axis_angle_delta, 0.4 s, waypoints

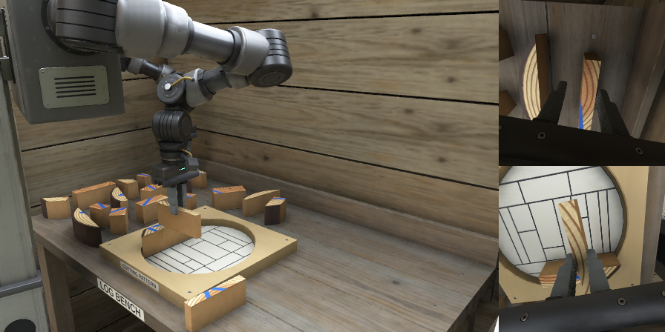R 266 -77 147, 1 0 -100, -94 -33 -1, 16. L 514 489 109, 0 0 -100, 100 9 0, 41. Base. Camera -98 -1032 556, 49 82 -29, 86 -52 -1

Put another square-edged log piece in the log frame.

right position: -2.0 -0.7 0.0; rotation: -0.61 0.70 0.38 0.3; gripper: 0.6
left position: 0.6 1.0 0.0; rotation: 0.01 0.01 1.00 13.0
base: 0.0 0.0 0.0
